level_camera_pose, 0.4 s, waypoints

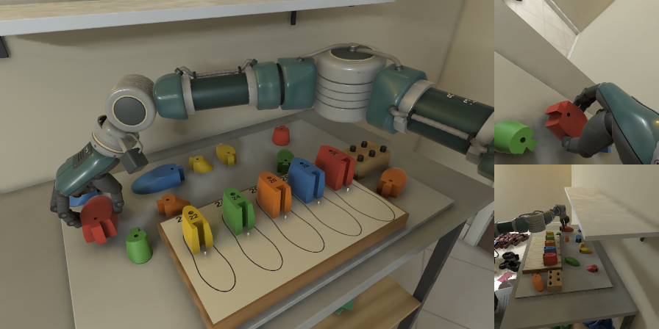R -271 356 403, -6 98 17, -92 1 -39, 49, tips 15 14 124, 23 78 126, 6 79 125, -10 40 61, -21 39 55. Base. Camera 1226, -1 54 84, 100 1 0
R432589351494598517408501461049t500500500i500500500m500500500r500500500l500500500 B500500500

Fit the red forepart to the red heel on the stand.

R446581354503598518400504496035t502533492i498483497m500482495r500501496l500501497
